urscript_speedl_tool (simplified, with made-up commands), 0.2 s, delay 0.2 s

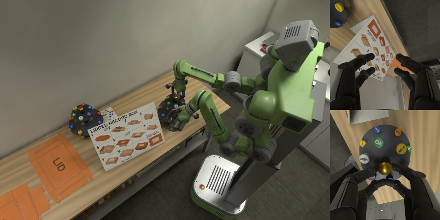R 127 1102 969, 0 100 0, -38 0 92, 21, tips 17 -17 146, 18 19 146, -18 6 141, -18 -4 141. L 73 1014 690, -56 83 -5, 8 0 -100, 46, tips 19 31 147, 18 -31 146, -18 -31 147, -18 31 146. Base. Camera 1324, 3 79 61, 100 -4 0

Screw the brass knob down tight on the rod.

right: speedl(in_tool([0.005, -0.021, 0.005, 0.01, -0.01, 1.11]), a=5)
right: rq_move(243)
right: set_thumb([0.000, 0.000, 0.000])
right: set_index([0.000, 0.000, 0.000])
right: set_middle([0.000, 0.000, 0.000])
right: set_ring([0.000, 0.000, 0.000])
left: speedl(in_tool([-0.001, 0.001, 0.001, 0.00, 0.00, 0.00]), a=5)
left: rq_move(162)
left: set_thumb([0.000, 0.000, 0.000])
left: set_index([0.000, 0.000, 0.000])
left: set_middle([0.000, 0.000, 0.000])
left: set_ring([0.000, 0.000, 0.000])
set_base([0.000, 0.000, 0.00])
